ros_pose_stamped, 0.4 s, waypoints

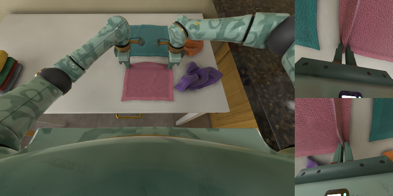R 526 -123 795, 0 0 -100, 100 0 0, 6. L 531 107 795, -1 -1 -100, -100 -1 1, 10. Base. Head 0 69. Camera 143 0 1292, 36 0 -93, 0 -100 0
right_pose: {position: {x: 0.5257, y: -0.1225, z: 0.7955}, orientation: {x: -0.708, y: -0.707, z: -0.002, w: 0.001}}
right_gripper: {position: 0.0063}
left_pose: {position: {x: 0.5313, y: 0.1068, z: 0.7953}, orientation: {x: 0.709, y: -0.705, z: 0.000, w: 0.006}}
left_gripper: {position: 0.0102}
base: {forward: 0.0000, left: 0.0000, turn_left: 0.000}
head: {pan: 0.002, tilt: 1.200}

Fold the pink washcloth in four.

right_pose: {position: {x: 0.5223, y: -0.1226, z: 0.8130}, orientation: {x: -0.708, y: -0.707, z: -0.004, w: -0.009}}
right_gripper: {position: 0.0068}
left_pose: {position: {x: 0.5277, y: 0.1074, z: 0.8128}, orientation: {x: 0.709, y: -0.705, z: 0.007, w: -0.010}}
left_gripper: {position: 0.0060}
base: {forward: 0.0000, left: -0.0001, turn_left: 0.000}
